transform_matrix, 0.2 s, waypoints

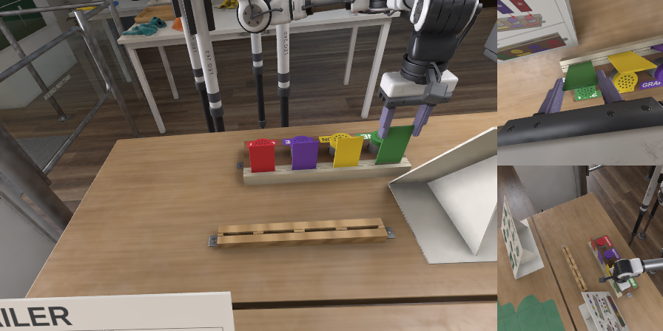R 777 77 124, -1 0 -100, -38 -92 0, 55. Base. Camera 1087 -356 478, -70 22 -68, 38 92 -9
matrix: 0.924 -0.381 -0.007 0.777 -0.381 -0.924 0.000 0.077 -0.007 0.003 -1.000 0.124; gripper: 0.055
base: 0.000 0.000 0.000

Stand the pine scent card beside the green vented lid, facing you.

matrix: 0.924 -0.381 -0.007 0.777 -0.381 -0.924 -0.002 0.077 -0.006 0.004 -1.000 0.119; gripper: 0.040
